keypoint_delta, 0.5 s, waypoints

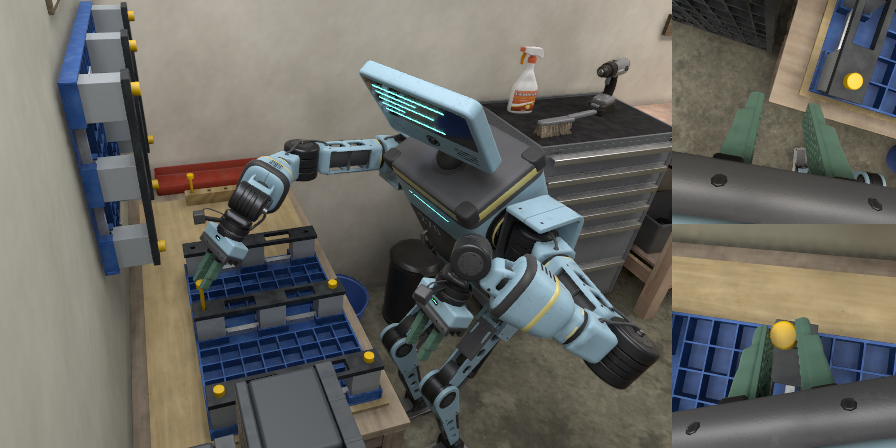R -259 780 909, -48 79 -38, -62 0 78, 20. L 194 745 703, -34 93 -15, -39 0 92, 33. Base. Camera 974, 3 56 83, 100 -5 0

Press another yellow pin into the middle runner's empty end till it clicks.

R499559502487500513512500483 L500500500 B500500500
